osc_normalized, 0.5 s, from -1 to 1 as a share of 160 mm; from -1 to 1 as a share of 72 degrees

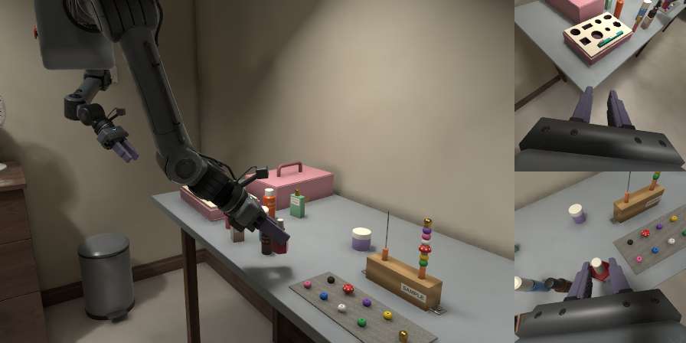R 342 -588 87, 73 -18 -66, -24 -97 0, 32. L 141 103 147, 50 -54 -68, -73 -68 0, 29. Base. Camera -67 -1310 453, 43 87 -26, 90 -44 -1

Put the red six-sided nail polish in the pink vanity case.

[0.045, 0.564, 0.403, -0.004, 0.004, 0.150, 1.00, 0.000, 0.000, 0.000, 0.000, 0.000, 0.000, 0.39, 0.000, 0.000, 0.000]
